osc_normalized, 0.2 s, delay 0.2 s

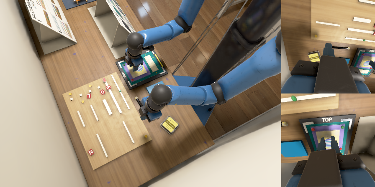R 411 -158 60, -1 0 -100, 10 -99 0, 21. L 503 131 135, 21 -1 -98, -4 -100 0, 0. Base. Camera 686 328 1022, -23 -32 -92, -89 45 6

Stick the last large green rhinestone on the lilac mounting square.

[0.210, 0.152, 0.008, 0.008, 0.010, 0.072, 0.55, 0.000, 0.000, 0.000, 0.000, 0.000, 0.000, 0.99, 0.000, 0.000, 0.000]
